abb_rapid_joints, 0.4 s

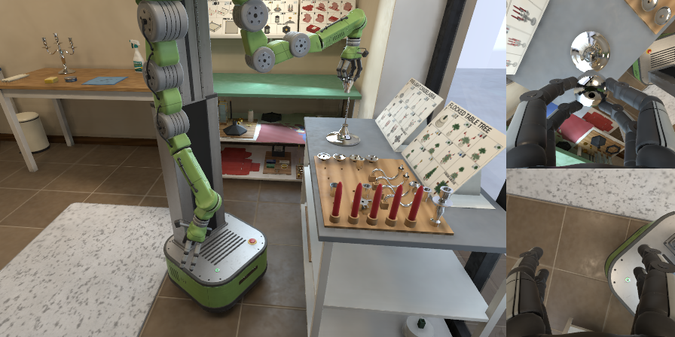R joints 2 -14 5 51 137 65 39, 171 -288 503, -20 -34 -92, -75 66 -8, 126, tips 18 -74 147, 18 74 147, -18 74 147, -18 -74 147. L joints 62 14 79 19 60 -147 68, 317 644 1034, 0 0 -100, -34 -94 0, 35, tips 18 26 146, 18 -25 146, -18 -19 144, -18 20 145. Torso joints 735. Base. Camera 939 -783 1379, -57 66 -49, 76 65 -1
T_ROB_R: MoveAbsJ [2.4,-14.4,5.0,50.7,137.2,65.1,38.8], vmax, fine, tool0;
T_ROB_R: g_MoveTo 126.1;
T_ROB_R: Set_thumb [18.4,-73.9,146.7];
T_ROB_R: Set_index [18.4,73.8,146.7];
T_ROB_R: Set_middle [-18.4,73.7,146.7];
T_ROB_R: Set_ring [-18.4,-73.7,146.7];
T_ROB_L: MoveAbsJ [62.1,14.4,79.4,18.6,59.7,-147.2,67.8], vmax, fine, tool0;
T_ROB_L: g_MoveTo 35.3;
T_ROB_L: Set_thumb [18.4,26.2,145.8];
T_ROB_L: Set_index [18.4,-25.1,145.8];
T_ROB_L: Set_middle [-18.4,-18.7,144.4];
T_ROB_L: Set_ring [-18.4,20.0,144.8];
Set_torso [734.6];
Set_base [0.0,0.0,0.0];

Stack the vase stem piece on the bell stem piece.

T_ROB_R: MoveAbsJ [2.4,-15.0,5.5,51.4,137.2,65.8,38.3], vmax, fine, tool0;
T_ROB_R: Set_thumb [18.4,-73.8,146.7];
T_ROB_R: Set_index [18.4,73.6,146.7];
T_ROB_R: Set_middle [-18.4,73.6,146.7];
T_ROB_R: Set_ring [-18.4,-73.6,146.7];
T_ROB_L: MoveAbsJ [59.9,15.8,76.5,19.6,58.7,-147.7,69.8], vmax, fine, tool0;
T_ROB_L: g_MoveTo 20.3;
T_ROB_L: Set_thumb [17.1,10.9,140.8];
T_ROB_L: Set_index [22.4,-5.1,138.8];
T_ROB_L: Set_middle [-15.4,-6.7,140.3];
T_ROB_L: Set_ring [-14.4,8.0,140.8];
Set_torso [732.2];
